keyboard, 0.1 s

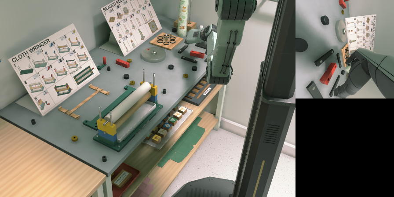R 280 1042 1828, 30 71 63, -90 0 43, 65, tips 19 -1 148, 19 113 150, 7 53 90, -13 48 80. Base. Camera 1119, 0 62 79, 100 0 0

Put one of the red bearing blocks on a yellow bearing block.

> x1
